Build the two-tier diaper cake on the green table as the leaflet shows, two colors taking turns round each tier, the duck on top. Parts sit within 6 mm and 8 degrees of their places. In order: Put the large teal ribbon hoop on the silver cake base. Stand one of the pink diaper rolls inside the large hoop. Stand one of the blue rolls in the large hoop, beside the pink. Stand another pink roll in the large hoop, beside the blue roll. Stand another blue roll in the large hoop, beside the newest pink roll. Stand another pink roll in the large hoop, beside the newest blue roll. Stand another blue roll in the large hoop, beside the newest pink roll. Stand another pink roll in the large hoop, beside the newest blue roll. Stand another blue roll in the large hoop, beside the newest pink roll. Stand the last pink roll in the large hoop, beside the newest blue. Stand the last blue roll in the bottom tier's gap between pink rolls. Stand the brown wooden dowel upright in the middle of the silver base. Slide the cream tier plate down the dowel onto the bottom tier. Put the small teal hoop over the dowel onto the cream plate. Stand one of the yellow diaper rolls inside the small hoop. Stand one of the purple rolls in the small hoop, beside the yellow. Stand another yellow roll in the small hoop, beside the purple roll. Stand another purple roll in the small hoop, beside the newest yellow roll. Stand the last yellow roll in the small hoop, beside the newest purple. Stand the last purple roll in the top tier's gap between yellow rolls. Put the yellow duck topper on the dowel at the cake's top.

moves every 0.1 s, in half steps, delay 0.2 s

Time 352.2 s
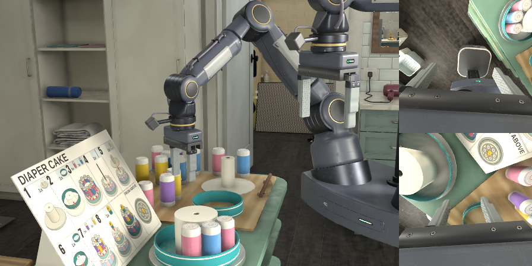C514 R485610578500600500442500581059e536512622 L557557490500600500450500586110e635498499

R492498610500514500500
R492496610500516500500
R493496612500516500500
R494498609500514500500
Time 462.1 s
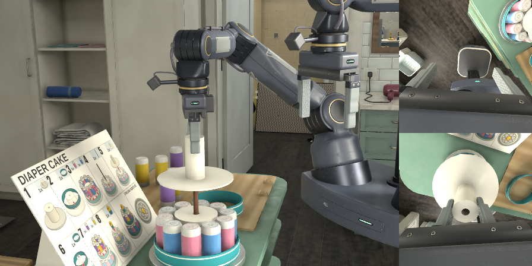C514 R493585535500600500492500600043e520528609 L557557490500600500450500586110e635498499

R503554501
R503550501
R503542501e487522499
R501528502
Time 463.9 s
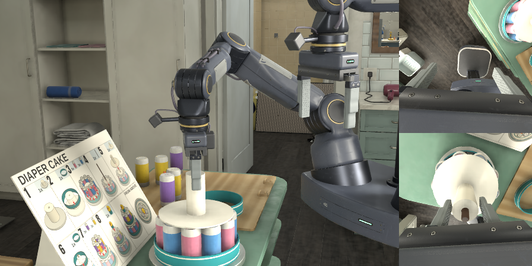C514 R494600535500600500492500600054e518531610 L557557490500600500450500586110e635499499

R503438518
R508460538e511482532
R512490569e515482561
R514512590500498500500e523478579
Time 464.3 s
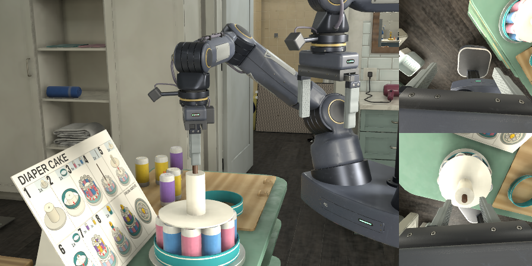C514 R494586538500600500492500600043e522526613 L557557490500600500450500586110e635499499

R515526602e532478586
R516530600e536478580
R516534600e542480573
R516534600e548478567
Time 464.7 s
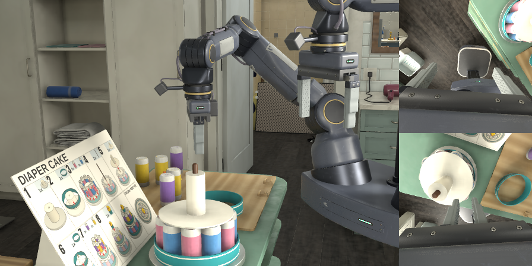C514 R497589557500600500491500600024e528521631 L557557490500600500450500586110e635498499

R517536601502498499500e554480560
R516534600e555478553
R516534600e558478545
R516534598e559478536
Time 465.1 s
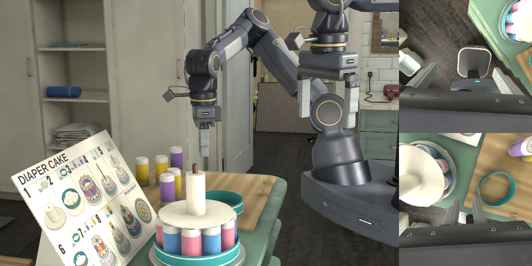C514 R500597578500600500490500600024e540516644 L557557490500600500450500586110e635499499

R517534597e557480528
R516536600500498500500
R515538596
R516544593
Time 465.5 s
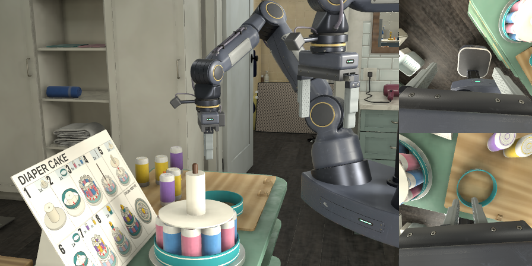C514 R503605599500600500490500599024e553511651 L557557490500600500450500586110e635499499

R515550581
R512552564
R506546541
R504536520
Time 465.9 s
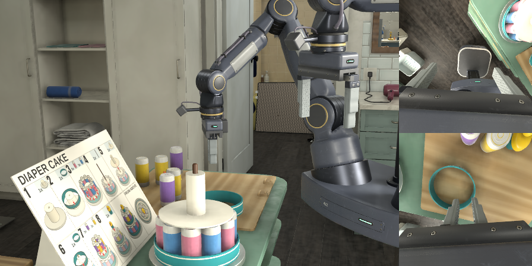C514 R505615618500600499489501599024e558511654 L557557490500600500450500586110e634499499

R502518506
R503504501
hold
hold
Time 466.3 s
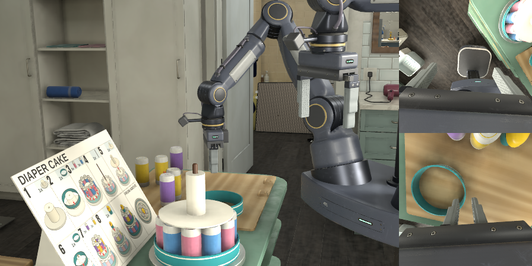C514 R506622622500600500489500599024e556513656 L556557490500600500450500586110e634499499

R504522498e484518513
R504546498e466532523
R502566499e453542522
R502572499e451546517
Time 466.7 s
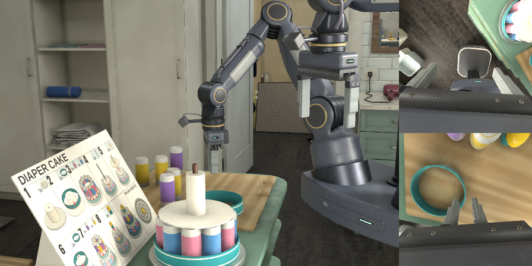C514 R506625622500600500489500599024e552516658 L557557490500600500450500586110e634498499

R504560498e460540513
R504540500
R504520500
hold
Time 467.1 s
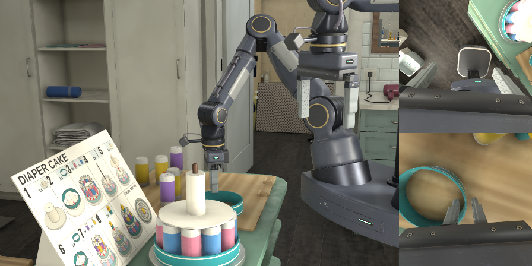C514 R506639622500600500489500599024e543525661 L556557490500600500450500586110e635498499

R502498499
R502498499500500500476
hold
hold
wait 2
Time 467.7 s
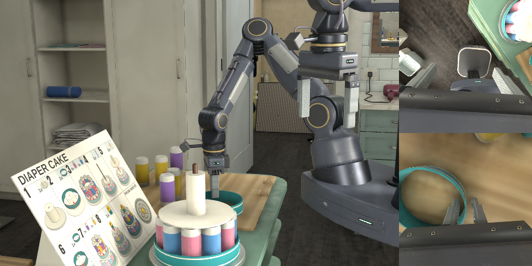C514 R506641622500600500489500599024e543525661 L557557490500600500450500586110e635498499

hold
hold
hold
hold
hold
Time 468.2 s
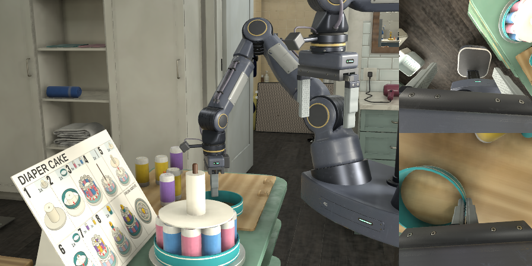C514 R506641622500600500489500599002e543525661 L557557490500600500450500586110e635498499

R503478501
R502454499
R501424497
R499406492500498500500
R497398477e553450471
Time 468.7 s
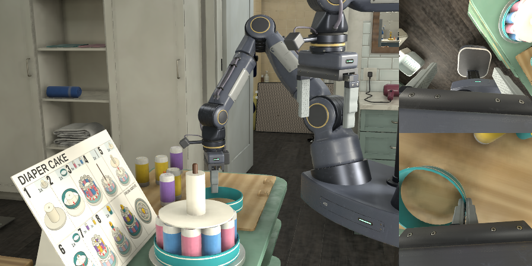C514 R506635622500600500489500599002e549519659 L557557490500600500450500586110e635498499

R494400461500498500500e542460471
R490408446500498500500
R486416432
R483426420500498500500
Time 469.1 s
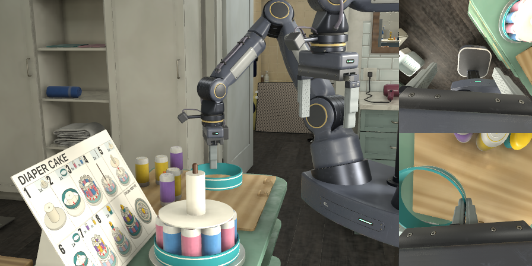C514 R505613616500600500488500599002e558509652 L557557490500600500450500586110e634498499

R484434416
R481436410500498500500
R481440410
R481442410498498501500e439526478
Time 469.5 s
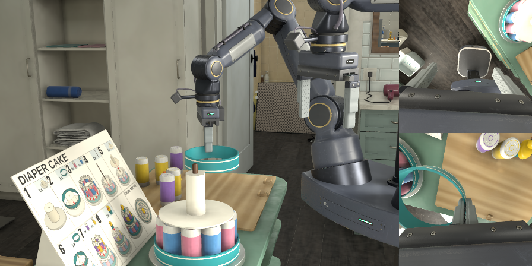C514 R501598599500600500487500599002e552510648 L557557490500600500450500586110e634498499

R481440410498496501500
R483438409
R484442411500498500500
R482446408
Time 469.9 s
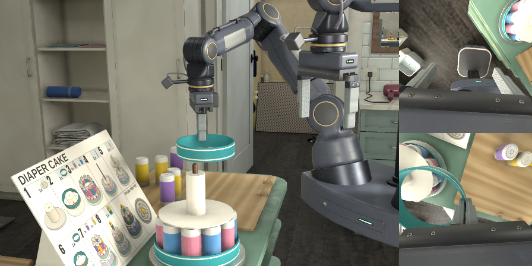C514 R497586581500600500485500599002e542514644 L557557490500600500450500586110e635498499

R482458412500498500500
R486484421
R489514439e460530452
R493530464
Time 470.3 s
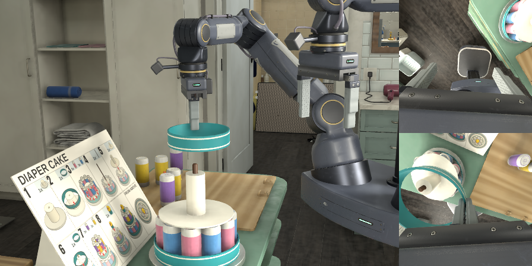C514 R493575562500600500484500599002e530519630 L557557490500600500450500586110e635498499

R498532486
R501522497
hold
hold
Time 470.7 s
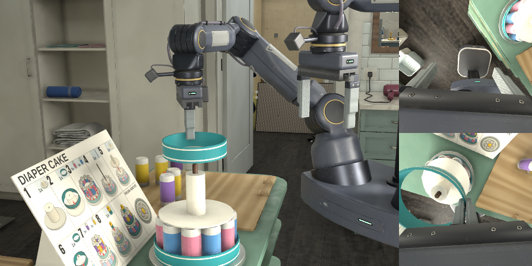C514 R491580553500600500483500599002e525523623 L557557490500600500450500586110e635498499

hold
R503518501
R503540501
R503566501
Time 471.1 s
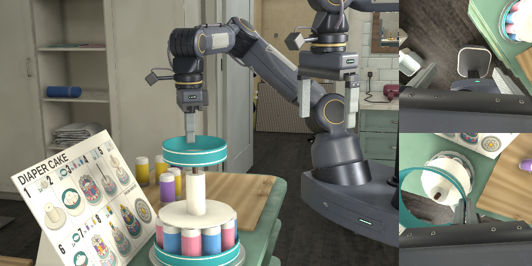C514 R491583553500600500483500599002e524524624 L557557490500600500450500586110e635498499

R502584499e478528505
R503592501e475534502
R503586501e477532501
R503568501
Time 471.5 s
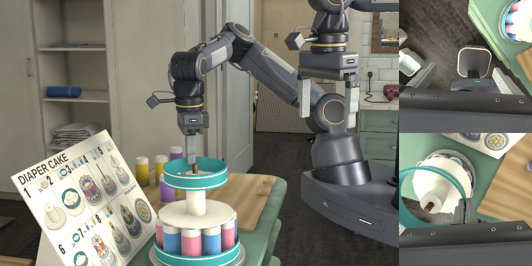C514 R491600553500600500483500599002e520529624 L557557490500600500450500586110e635498499

R503554501
R502536499
R502524499
R503512501
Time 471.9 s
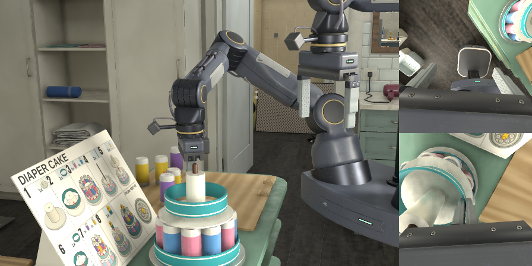C514 R491613553500600500483500599002e517533624 L557557490500600500450500586110e635498499

hold
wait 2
R501498502500500500511
hold
R502498499
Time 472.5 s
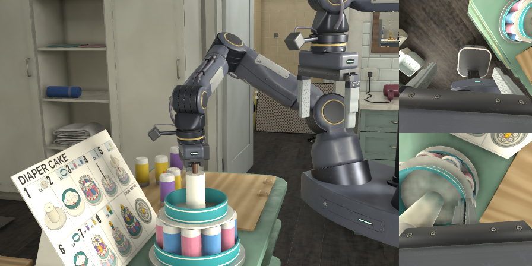C514 R491614553500600500483500599002e517534623 L557557490500600500450500586110e635498499

hold
hold
hold
R503476501
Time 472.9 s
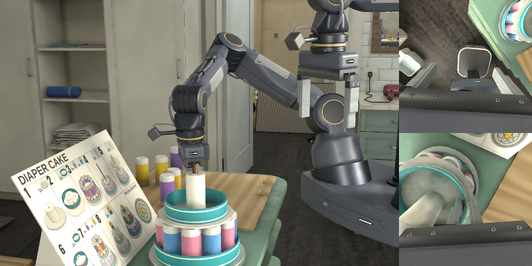C514 R491614553500600500483500599013e517534623 L557557490500600500450500586110e635498499

R501452506500500500540
R493446525498500501540e516482523
R483456551499502503540e519484540
R470474578501506502540
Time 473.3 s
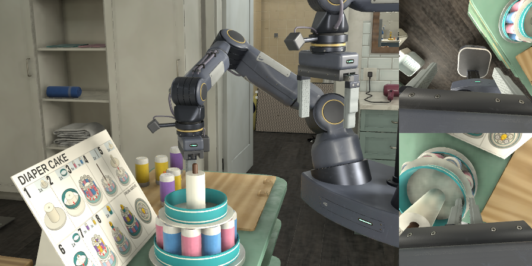C514 R490607555500600500483500599013e519531626 L557557490500600500450500586110e635498499

R464488598500510504538
R461498603500512504500
R460502606500514504500e531492558
R460506604501514506500e529496553
